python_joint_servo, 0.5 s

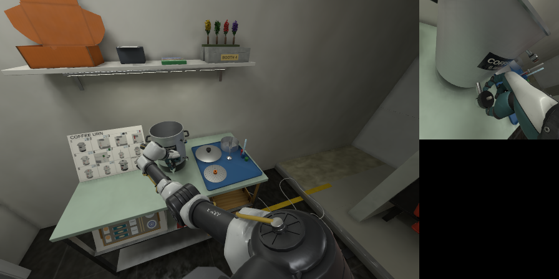R joints 50 2 42 -35 -79 76, 632 -345 135, 0 0 -100, 29 -96 0, 16, tips 0 25 125, 29 68 125, 7 44 71, -10 40 64, -22 40 57. Torso joints 388. Base. Head -46 35. Camera 62 -67 747, 56 -59 -58, -72 -69 1
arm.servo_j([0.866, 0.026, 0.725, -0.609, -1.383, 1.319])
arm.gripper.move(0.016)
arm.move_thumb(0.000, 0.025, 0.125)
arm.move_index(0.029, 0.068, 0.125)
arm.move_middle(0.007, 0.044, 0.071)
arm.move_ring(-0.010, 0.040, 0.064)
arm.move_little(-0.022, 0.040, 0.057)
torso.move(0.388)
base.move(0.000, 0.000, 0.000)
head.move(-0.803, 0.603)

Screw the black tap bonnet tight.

arm.servo_j([0.868, 0.026, 0.722, -0.609, -1.384, 1.320])
arm.gripper.move(0.007)
arm.move_thumb(0.019, 0.032, 0.123)
arm.move_index(0.016, 0.062, 0.124)
arm.move_middle(0.006, 0.044, 0.070)
arm.move_ring(-0.010, 0.040, 0.063)
head.move(-0.802, 0.604)
